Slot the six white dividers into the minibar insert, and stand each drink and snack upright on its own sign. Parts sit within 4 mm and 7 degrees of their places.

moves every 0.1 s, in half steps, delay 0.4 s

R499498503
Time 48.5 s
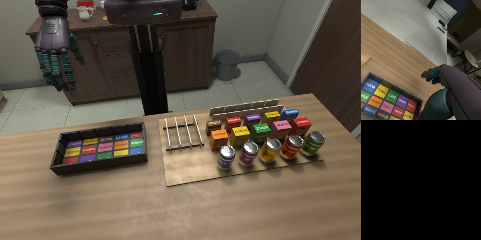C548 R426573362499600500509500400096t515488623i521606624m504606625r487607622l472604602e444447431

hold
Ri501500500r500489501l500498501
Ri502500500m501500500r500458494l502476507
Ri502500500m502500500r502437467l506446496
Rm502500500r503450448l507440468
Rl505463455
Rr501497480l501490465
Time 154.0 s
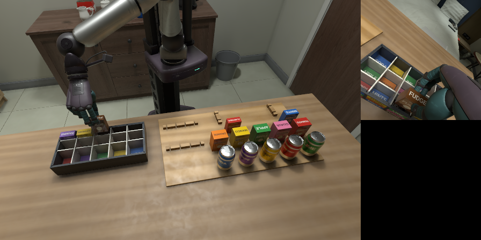C548 R422620364500600500517500401021t515527624i524563625m506563625r490542556l478542551e485539433

R500520500
R498530501
R501544502
R501556502e494520474
R501554502
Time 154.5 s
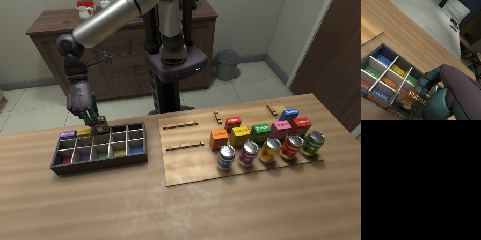C548 R422622364501600501518501402021t515527624i524563625m506563625r490542556l478542551e484540433

R501546502
R501530502
R501518502
hold
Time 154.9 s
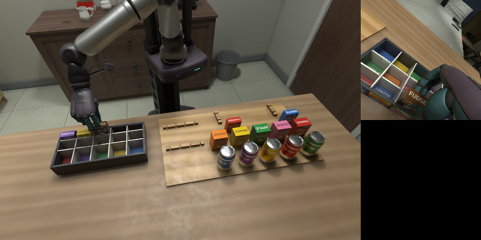C548 R422630364501600502519502402021t515527624i524563625m506563625r490542556l478542551e483542430

hold
R499500503
hold
hold
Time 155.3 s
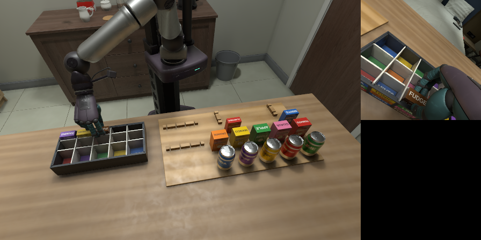C548 R422635364501600502519502402020t515527624i524563625m506563625r490542556l478542551e482544427

Rt500505499i499498499m500498499
R501496502t499500500i500499500m500499500
R501480502t500498500i500502500m500502500
R505460502t500496500i500504500m500504500
R527436504t500492500i500511500m500511500r500499502l500499501
R558424509t500493500r500497503l501498505
R598436513t500497500i500506500m500506500r500498506l500499503e564452569
R628456518r500499504l501498505e573452581
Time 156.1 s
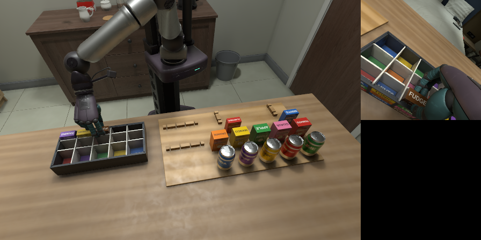C548 R422635364501600502519502402023t515526625i524564626m506564625r490542556l478542551e482544427

R647480519r500500503l500500503e572456588
R653492521r500500502l500500502e559460595
R653498521r500500502l500500502e547466595
R653498521r500500502e536470595
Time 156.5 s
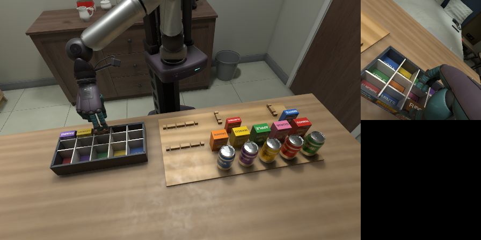C548 R431623364501600501519501402040t515519624i524574626m506574625r490540560l478541554e489537436

R652498519r500500502e527476590
R652500519r500500502l501500501e520482582
R652500519e519486574
R652500519l501499501e522492565
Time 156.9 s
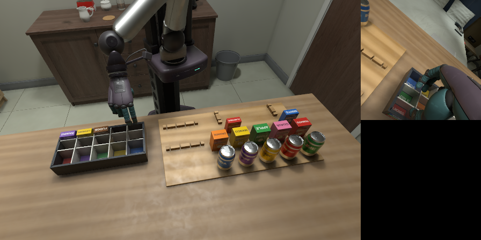C548 R457621367500600501519501402040t515519624i524574625m506574625r490540563l478540557e501530452

R652500519e530498555
R654498518e543504548
R654498518500502500500e558512542
R654498518e572520540
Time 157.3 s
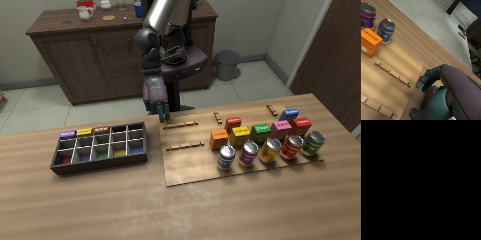C548 R484621370500600501519501402040t515519624i524574625m506574625r490540566l479540559e505526467

R654500518e584528538
R652500519e591536539
R652498519e594544540
R652498519499500498500e591550539
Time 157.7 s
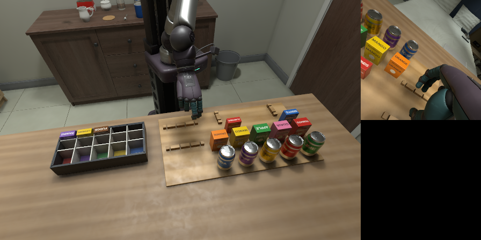C548 R511621373500600501518501402040t515519624i524574625m506574625r490540566l479539560e512527476

R650498520e588556538
R650500520497500499500
R649500518
R651500517
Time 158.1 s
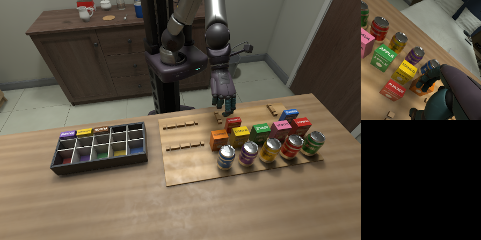C548 R539621376500600501518501402040t515519624i524574625m506574625r490540566l479539560e528533482

R649500518
R647504519e568574509
R636516517
R618528515
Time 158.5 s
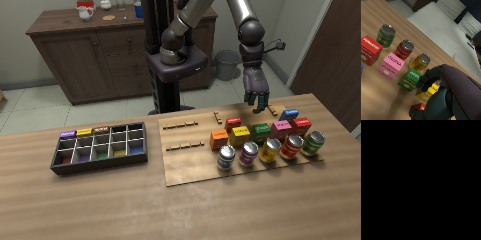C548 R566621378500600500517500402040t515519624i524574625m506574625r490540566l479539560e543543488

R579538509
R543538506
R516528502
hold
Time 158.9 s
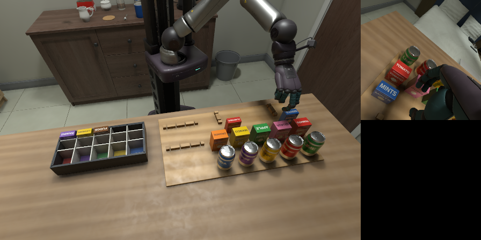C548 R592622381500600500517500402040t515519624i524574625m506574625r490540566l479539560e555556490

hold
hold
hold
hold
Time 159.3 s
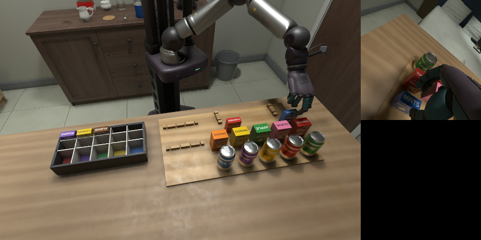C548 R603628382500600500517500402040t515519624i524574625m506574625r490540566l479539560e560563489

hold
R496498500
hold
R496498500
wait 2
R496512501t500505500i500495500m500495500
R494528502
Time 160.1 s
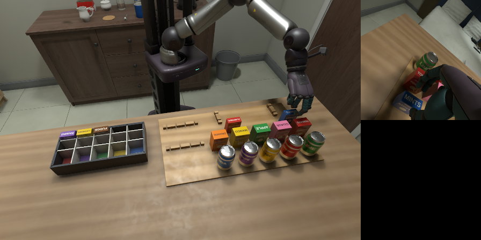C548 R603629382500600500518500402040t515519624i524574625m506574625r490540566l479539560e560563489

R494534502t500505500i500495500m500495500
R496526501t500504500i500494500m500495500
R498516501t500504500i500495500m500495500
Rt500504500i500494500m500495500
Rt500505500i500494500m500495500
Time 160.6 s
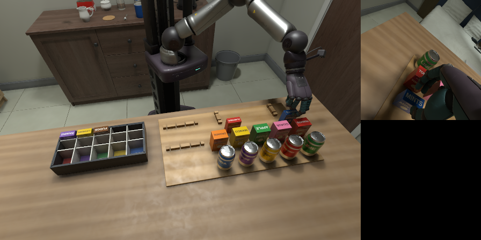C548 R603632382500600500518500402031t515524624i524570625m506570625r490540566l479539560e561563489

Rt500502499i499499499m500499499
Rt500507498i499498499m500498499r500501499l500500499
Rt501511497i499496498m500496498r500500497l500500497
Rl501500497
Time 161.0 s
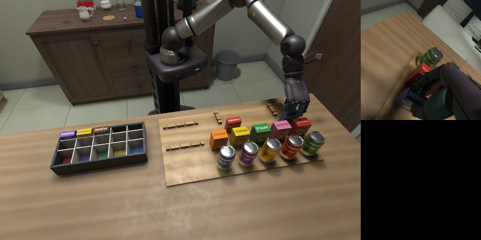C548 R603635382500600500518500402023t515527625i524564626m506564626r490540566l479539560e561564489

R496496501i499494499r500500497
R496480501m499495498r500500497l501501497
R494458500
R482426499r500500497l500500498e484476504
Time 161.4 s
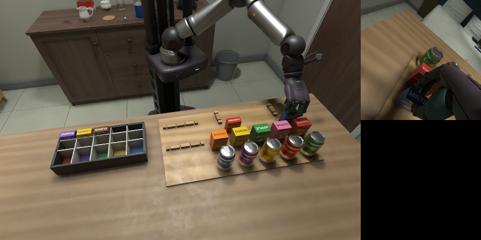C548 R603635382500600500518500402021t515528624i524564625m507564625r490540564l479539558e561564489

R462404496r500500497l500500498
R424406494
R389424491
R361454487r500501498l500501498
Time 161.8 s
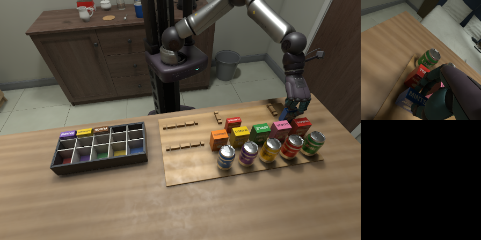C548 R602631382500600500518500402021t515528624i523563626m506564625r490540561l479540555e561563489

R350478485e437434499
R345494484
R343498485m500496499r499502499l500501499
R343500485
